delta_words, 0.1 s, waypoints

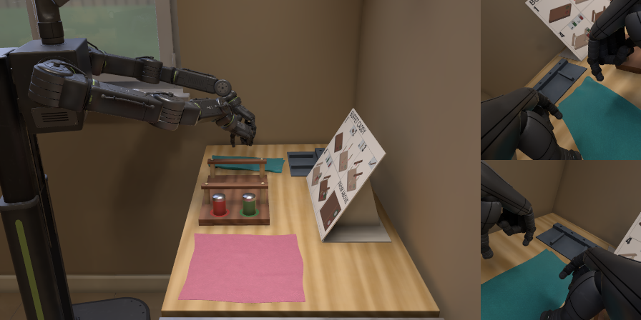R -7 594 1601, -6 93 35, 99 1 14, 33, tips 12 8 105, 13 71 105, 5 37 62, -9 34 55, -18 33 50. L 8 593 1708, -3 99 -10, -96 0 27, 32, tips 12 -8 105, 12 -70 105, 5 -36 63, -9 -34 55, -18 -33 50. Base. Camera 700, -1 38 92, 100 2 0

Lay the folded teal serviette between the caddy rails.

R down 38 tipaway 0 close 1t500500500i500500500m500500499l500500500 L down 38 ccw 1 close 1t500500500i500500500m500500500l500500499 B500500499
